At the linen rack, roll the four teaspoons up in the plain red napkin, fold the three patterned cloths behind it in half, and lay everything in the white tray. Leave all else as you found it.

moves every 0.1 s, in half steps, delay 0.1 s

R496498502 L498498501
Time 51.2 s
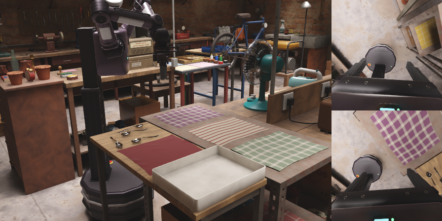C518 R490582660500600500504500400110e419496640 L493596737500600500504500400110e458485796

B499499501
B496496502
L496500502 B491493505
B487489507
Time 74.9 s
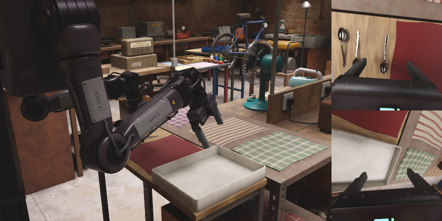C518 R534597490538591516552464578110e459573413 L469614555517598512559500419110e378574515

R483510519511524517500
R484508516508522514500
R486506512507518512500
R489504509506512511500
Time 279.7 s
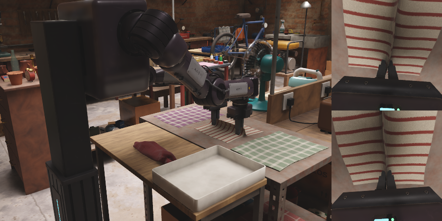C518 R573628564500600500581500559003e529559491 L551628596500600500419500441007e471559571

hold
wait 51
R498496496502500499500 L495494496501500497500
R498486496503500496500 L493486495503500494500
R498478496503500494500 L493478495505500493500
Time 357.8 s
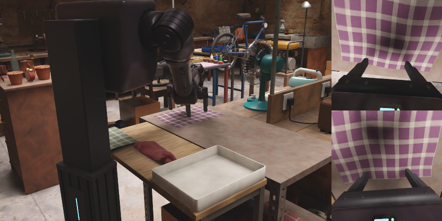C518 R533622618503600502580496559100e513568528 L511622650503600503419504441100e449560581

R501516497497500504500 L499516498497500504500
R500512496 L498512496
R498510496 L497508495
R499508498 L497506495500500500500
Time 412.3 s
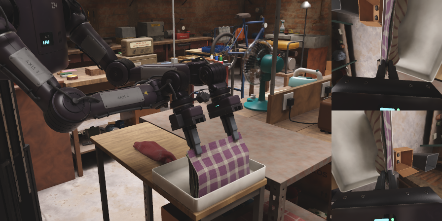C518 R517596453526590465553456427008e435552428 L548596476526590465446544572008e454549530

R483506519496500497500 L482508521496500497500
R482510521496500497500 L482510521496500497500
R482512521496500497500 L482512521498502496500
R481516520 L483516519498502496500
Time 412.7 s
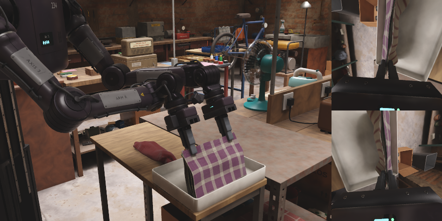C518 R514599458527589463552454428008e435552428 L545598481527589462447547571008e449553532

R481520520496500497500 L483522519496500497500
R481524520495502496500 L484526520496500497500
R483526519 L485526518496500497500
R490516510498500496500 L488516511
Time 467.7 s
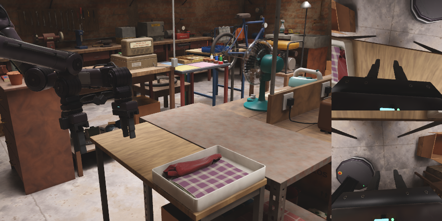C518 R424605482511598487561482423036e384509432 L461605511511598486439517577036e373555545

hold
hold
R497498499
hold
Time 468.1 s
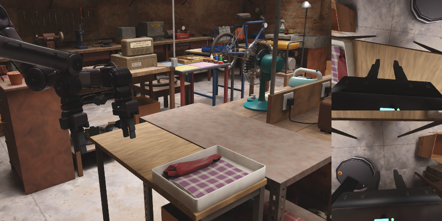C518 R424606482511598487561483423036e383509433 L461606511510598486439517577036e373554545

hold
L496498500
hold
L497498499
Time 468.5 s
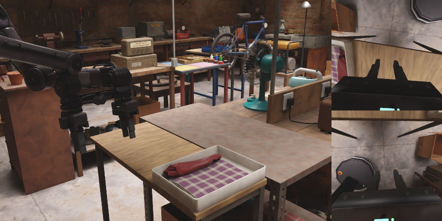C518 R424605482511598487561483423036e383509433 L461606512511598486439517577036e373555545

hold
hold
hold
hold
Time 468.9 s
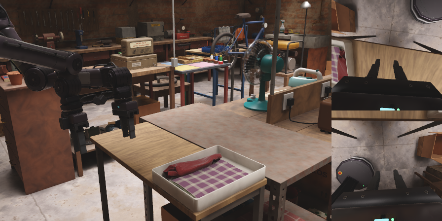C518 R424605482511598487561483423036e383509433 L461606511510598486439517577036e373555545

hold
hold
hold
hold
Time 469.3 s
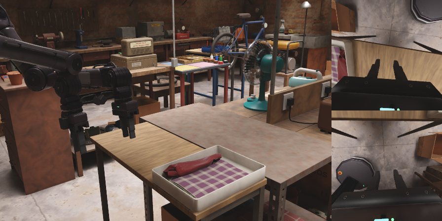C518 R424605482511598487561483423036e383509433 L461606511511598486439517577036e373555545

done
